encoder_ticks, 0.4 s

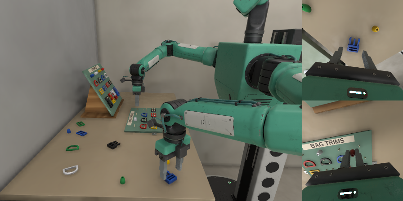R joints 100 42 -113 103 -86 72 -121, 579 -209 64, 0 1 -100, 0 -100 -1, 16. L joints 91 76 -107 128 80 -77 2, 422 358 41, 0 0 -100, -78 -63 0, 59. Torso joints 580. Base. Camera 493 850 453, 0 -95 -33, -100 -1 2
3182,2525,763,3220,1065,2867,672,16,3081,2913,832,3503,2957,1172,2067,59,580,0,0,2048

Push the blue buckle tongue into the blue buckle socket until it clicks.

3167,2554,755,3217,1047,2857,646,0,3081,2913,832,3503,2957,1172,2067,59,580,0,0,2048
